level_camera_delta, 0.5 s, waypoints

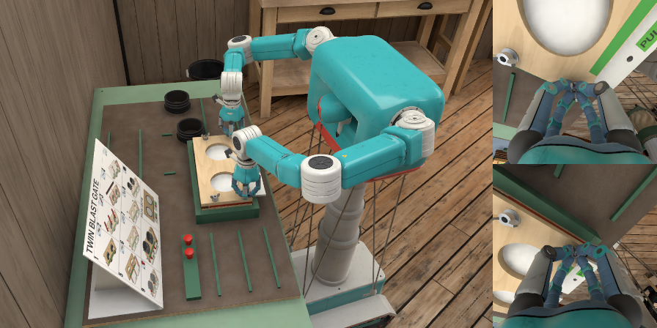R -30 1038 1327, 0 100 0, 100 0 -3, 9, tips 0 -11 123, 11 0 122, 0 12 123, -11 0 123. L 21 1037 1027, 0 100 -1, 9 1 100, 8, tips 0 11 123, 12 0 124, 0 -11 123, -10 0 123. Base. Camera 1135, 1 67 75, 100 -2 0

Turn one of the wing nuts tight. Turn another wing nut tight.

R500498500500492500504t500498500i502500500m500502500r498500500 L500498500500492500505t500502500i502500500m500498500r497500500
